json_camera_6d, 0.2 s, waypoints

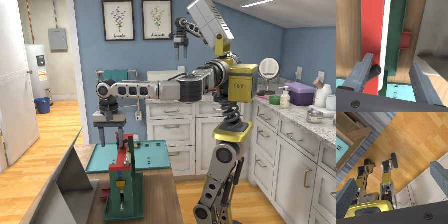R 85 -346 1705, 2 96 28, 47 -26 84, 110. L -208 118 1009, 3 96 29, -100 2 3, 56. Base. Camera 635, -2 -96 -28
{"right": {"position": [0.085, -0.346, 1.705], "rotation": [-0.883, -0.114, 0.455, 0.468, -0.260, 0.845], "gripper": 0.110}, "left": {"position": [-0.208, 0.118, 1.009], "rotation": [-0.026, 0.286, -0.958, -0.999, 0.018, 0.032], "gripper": 0.056}, "base": [0.000, 0.000, 0.000]}

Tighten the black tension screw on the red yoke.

{"right": {"position": [0.085, -0.346, 1.706], "rotation": [-0.883, -0.114, 0.455, 0.468, -0.260, 0.844], "gripper": 0.110}, "left": {"position": [-0.224, 0.115, 1.019], "rotation": [-0.001, 0.283, -0.959, -1.000, 0.023, 0.008], "gripper": 0.056}, "base": [0.000, 0.000, 0.000]}
